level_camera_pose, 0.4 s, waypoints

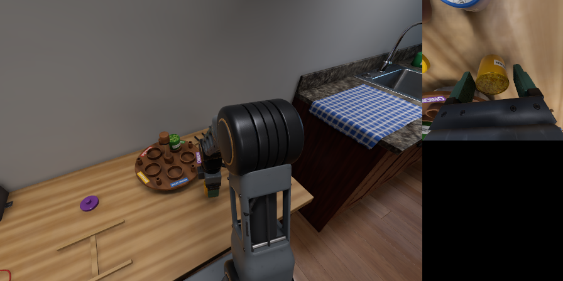R 1 608 439, 0 100 0, 15 0 -99, 74. Base. Camera 660, 0 66 75, 100 0 0
R500652360500600500515500401074 B500500500

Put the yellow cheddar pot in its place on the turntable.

R500652360500600500515500401047
